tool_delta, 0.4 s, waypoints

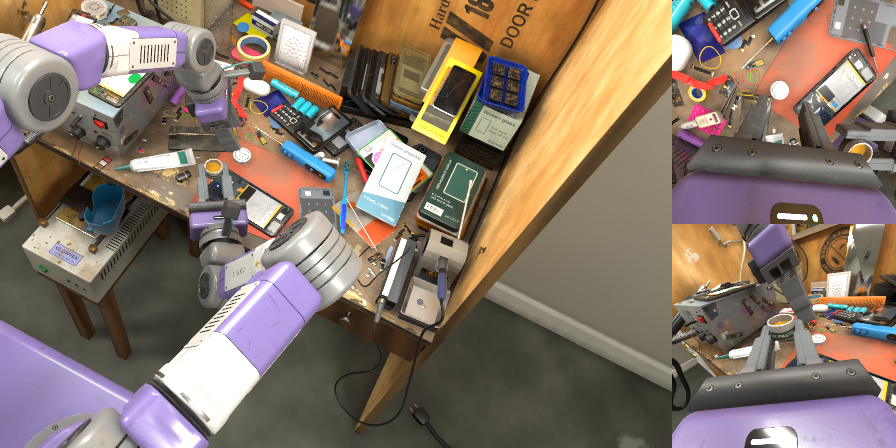R -60 948 654, -18 0 98, 98 0 18, 29. L -35 952 749, 34 94 3, 7 0 -100, 45. Camera 1039, 14 85 51, 99 -17 0

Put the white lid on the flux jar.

R500500500500500500493 L497493534500511500500
